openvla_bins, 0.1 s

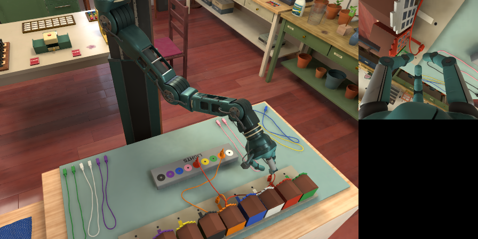R 314 167 908, 43 71 56, -27 -50 83, 24, tips 0 -20 152, 18 10 152, -18 10 152. Base. Camera 1708, 0 -72 -70

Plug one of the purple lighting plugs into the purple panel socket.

128 127 127 128 128 128 41 128 128 128 128 128 128 128 128 128 128 128 128
